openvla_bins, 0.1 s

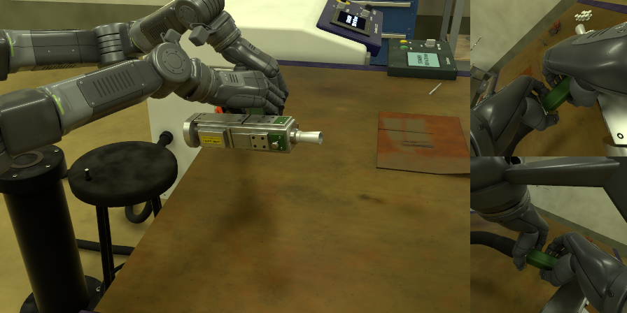R 43 -81 937, 31 52 80, 93 -35 -14, 33, tips 14 23 124, 21 72 125, 4 71 125, -12 69 121, -28 70 109. L 45 -93 984, 4 87 49, -99 -5 16, 38, tips 15 -18 125, 21 -68 125, 4 -75 126, -13 -64 122, -27 -66 109. Camera 572, -3 -87 -50

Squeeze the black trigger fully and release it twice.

128 128 128 128 128 128 90 128 125 128 128 130 128 128 129 128 128 129 128 128 129 128 128 128 128 128 128 128 63 128 128 128 128 128 128 128 128 128 128 128 128 128 128 128
